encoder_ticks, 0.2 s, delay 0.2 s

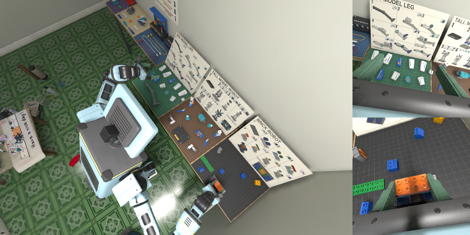R joints 132 106 -105 118 -111 42 23, 470 -547 72, 72 -3 -70, -4 -100 0, 62. L joints 107 52 -33 122 -124 102 46, 554 303 322, 82 -1 -57, -1 -100 1, 110. Torso joints 329. Base. Camera 313 -361 1223, 18 30 -94, 81 -58 -4
3545,3249,851,3387,782,2526,2308,62,3269,2643,1669,3440,641,3203,2574,110,329,0,0,2048

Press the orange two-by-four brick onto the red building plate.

3542,3252,857,3393,780,2530,2311,53,3271,2643,1670,3440,641,3204,2574,110,329,0,0,2048
